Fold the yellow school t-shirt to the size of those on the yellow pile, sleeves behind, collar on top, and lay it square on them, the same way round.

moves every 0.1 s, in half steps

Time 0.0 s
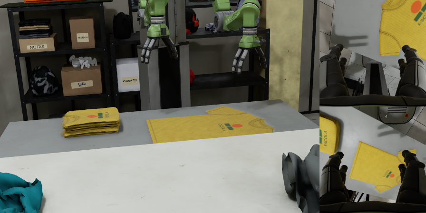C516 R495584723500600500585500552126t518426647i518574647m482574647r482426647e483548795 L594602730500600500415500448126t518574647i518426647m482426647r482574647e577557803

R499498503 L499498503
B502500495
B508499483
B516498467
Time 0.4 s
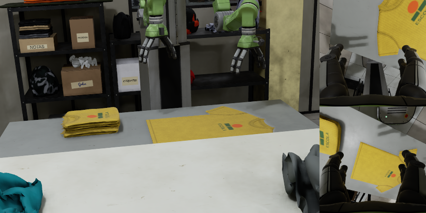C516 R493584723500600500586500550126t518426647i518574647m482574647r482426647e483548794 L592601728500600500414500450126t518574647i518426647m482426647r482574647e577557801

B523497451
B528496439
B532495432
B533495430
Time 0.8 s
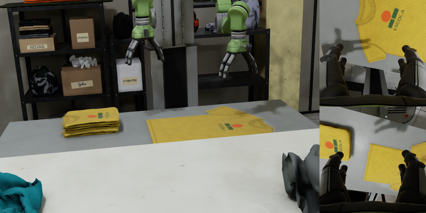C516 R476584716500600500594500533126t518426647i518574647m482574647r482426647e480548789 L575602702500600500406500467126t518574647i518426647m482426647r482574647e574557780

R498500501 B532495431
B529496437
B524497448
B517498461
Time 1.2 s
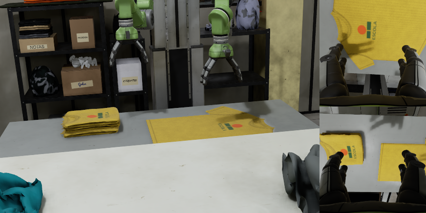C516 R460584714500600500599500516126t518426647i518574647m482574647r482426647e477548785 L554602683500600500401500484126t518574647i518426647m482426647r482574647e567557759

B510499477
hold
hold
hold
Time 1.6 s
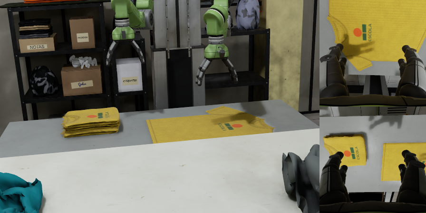C516 R458584714500600500599500513126t518426647i518574647m482574647r482426647e476548785 L551602681500600500401500487126t518574647i518426647m482426647r482574647e565557755

hold
hold
hold
R500504500 L500504500
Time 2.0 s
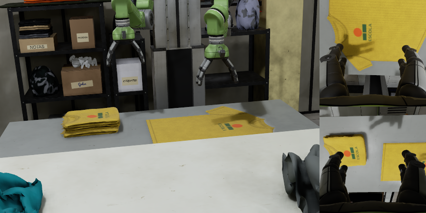C516 R458584714500600500599500513126t518426647i518574647m482574647r482426647e476548784 L552602681500600500401500486126t518574647i518426647m482426647r482574647e566557754

R501514504e500516500 L499514503e500516500
R501530504e500532500 L501530504e500534500
R501546504e499546498 L501544504e500544500
R501552502e499552498 L501552502e500544500
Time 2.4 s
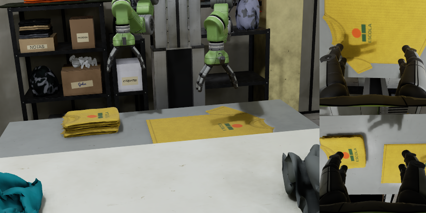C516 R458592714500600500599500513126t518426647i518574647m482574647r482426647e476554784 L552609681500600500401500487126t518574647i518426647m482426647r482574647e566563755

R501548502e500548500 L501550502e500544500
R501544502e500546500 L501546502e500544500
R501538502e499540498 L501536502e499542498
R502524503e499528498 L501522502e499536496
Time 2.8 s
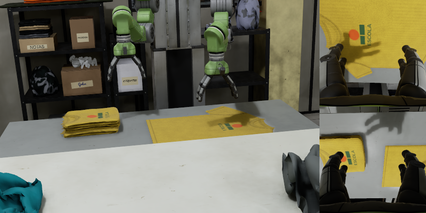C516 R458601714500600500599500513126t518426647i518574647m482574647r482426647e476564784 L552619681500600500401500486126t518574647i518426647m482426647r482574647e566572755

hold
hold
hold
hold
hold
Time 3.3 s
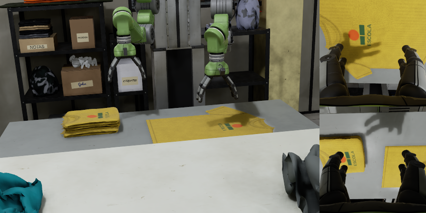C516 R458602714500600500599500513126t518426647i518574647m482574647r482426647e476566784 L552619681500600500401500487126t518574647i518426647m482426647r482574647e566574754

R502502499500496500500t500505500i500495500m500495500r500505500 L503502505500496500500t500495500i500505500m500505500r500495500
R505506497500492500500t500510500i500490500m500490500r500510500 L507504507500492500500t500489500i500511500m500511500r500489500
R509510496500486500500t500511500i500489500m500489500r500511500e499500498 L512506511500486500500t500488500i500512500m500512500r500488500
R513514494500482500500t500509500i500489500m500489500r500511500e500496500 L516508513500482500500t500491500i500511500m500511500r500489500
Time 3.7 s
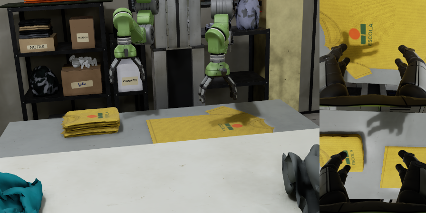C516 R459603713500600500598500519112t518436647i518564647m482564647r482436647e476566784 L553620682500600500402500481111t518564647i518436647m482436647r482564647e566575755

R516520491500478500500t500507500i500489500m500489500r500511500e500498500 L519510516500478500500t500494500i500511500m500511500r500489500
R519522489498474501500t500505500i500489500m500489500r500511500e499502498 L520512518500474500500t500495500i500511500m500511500r500489500
R521526488498470501500t500505500i500489500m500489500r500511500e499510496 L522514519500470500500t500495500i500511500m500511500r500489500e506508508
R523528487499466498500t500506500i500489500m500489500r500511500 L526516521500466500500t500493500i500511500m500511500r500489500
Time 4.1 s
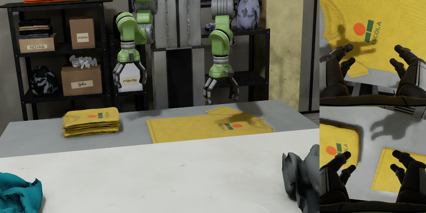C516 R463608711500600500593500537090t518444647i518551647m482551647r482449647e476566784 L557623685500600501407500463090t518556647i518450647m482450647r482550647e568577759

R523528484499466498500t500508500i500489500m500489500r500511500 L526516521500466500500t500492500i500511500m500511500r500489500
R521528485500466500500t500509500i500489500m500489500r500511500 L525518522500466500500t500492500i500511500m500511500r500488500
R523528487498466501500t500509500i500489500m500489500r500511500 L526516521499466498500t500491500i500512500m500512500r500488500
R523530487499466498500t500509500i500495500m500495500r500505500 L527516522500466500500t500491500i500505500m500505500r500495500
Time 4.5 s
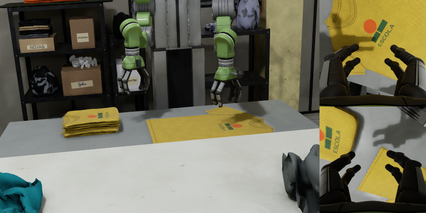C516 R467614707500600501580500559067t518455647i518537647m482537647r482463647e476569782 L562626689500600500420500440066t518545647i518463647m482463647r482536647e570579764

R523528484499466498500t500508500i500495500m500495500r500505500 L526514521500466500500t500491500i500505500m500505500r500495500
R523528484500466500500t500510500r500504500 L526516521500466500500t500490500
R521530485498466501500t500504499i500491498m500491498r500509498 L526516521500466500500t500492499i500515497m500515497r500485497
R521528485497466499500t500515496i500476493m500476493r500524493 L526516521500466500500t500498500i500501500m500501500r500499500
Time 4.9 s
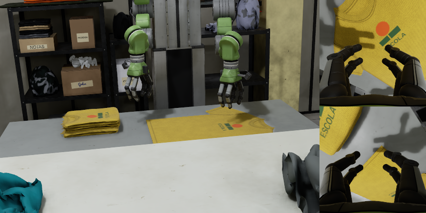C516 R472621703500600501563500578050t518465647i518531647m482531647r482469647e476571779 L568630693500600500437500422047t518533647i518470646m482470646r482529646e572581769

R523528487499466498500t500502500i500499500m500499500r500501500 L526516521499466498500t500496499i500503499m500503499r500497499
R523528487500466500500t500500501i500507502m500507502r500492502 L526516521499466498500t500499500i500494501m500494501r500506501
R521528485498466501500i500512503m500512503 L526516521500466500500
R521528485497464499500 L525516522500466500500
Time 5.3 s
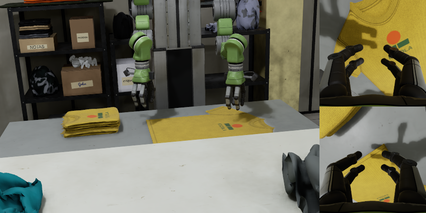C516 R477627700499600500541500591045t518469647i518529647m482529647r482470647e476572776 L574633697500600500459500409046t518531646i518470646m482470646r482530646e574583773

R521530485499464498500 L526518524500464500500
R521530485500466500500 L526516521500464500500
R523528484500466500500 L526516521500466500500
R523528487499466498500 L526516521500468500500
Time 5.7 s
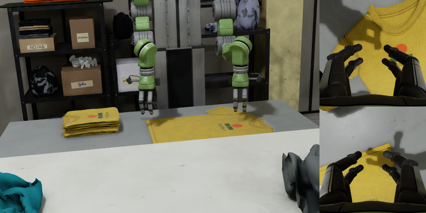C516 R481634696500600501517499599047t518468647i518531647m482531647r482468647e476573773 L579637701500600500484500401047t518532646i518468647m482468647r482531647e575584778

R520526486497468499500 L524516520500468500500
R518524488497472499500 L521514517500472500500
R515518490500476500500 L517510515500476500500
R513516494500480500500 L515508511499480498500
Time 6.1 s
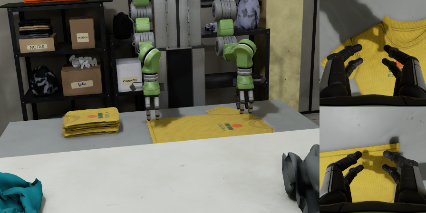C516 R485639693500600500495500600047t518468647i518531647m482531647r482468647e477574770 L584640704499600500505500400047t518532646i518468647m482468647r482531647e575585781

R509512496499486498500 L510506510499484498500
R507508495499490498500 L508504509500490500500
L505502507500494500500
R501500502500498500500
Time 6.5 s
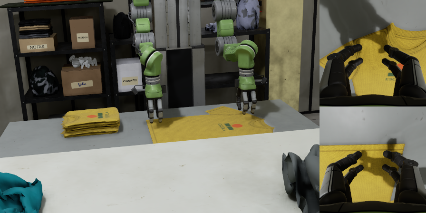C516 R487641692500600500487500599047t518468647i518531647m482531647r482468647e477574768 L586641706500600500513500401047t518532646i518468647m482468647r482531647e575585782

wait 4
R499498503 L499498503
hold
hold
hold
R499502503
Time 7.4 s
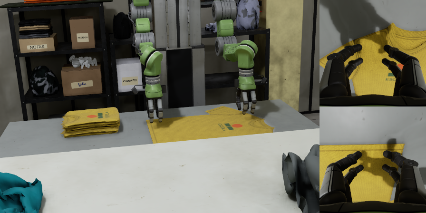C516 R487641692500600500487500599047t518468647i518531647m482531647r482468647e477574769 L586641706500600500514500401047t518532646i518468647m482468647r482531647e575585783

R499504503 L501504502
R499506503 L501508502
R500508500 L498508501
R500508500 L498506501
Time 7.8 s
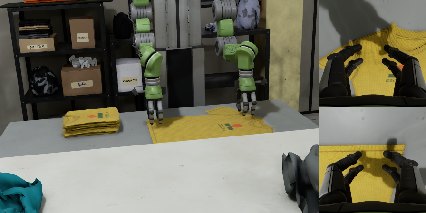C516 R487643692500600500487500599047t518468647i518531647m482531647r482468647e477574769 L586643706500600500514500401047t518532646i518468647m482468647r482531647e575585783

R499508503 L500508500
R499508503 L501508502
R499508503498500501500 L499508503
R500506500 L499508503
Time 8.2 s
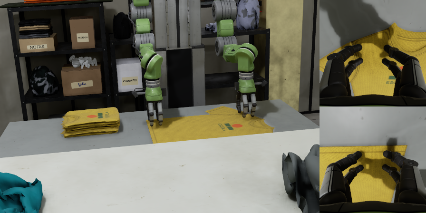C516 R487645693500600500487500599047t518468647i518531647m482531647r482468647e477575769 L586645706500600500514500401047t518532646i518468647m482468647r482531647e575585783

R500506500 L498506501502502499500
R500508500 L500506500
R499508503 L500508500500500500500
R499508503 L500508500
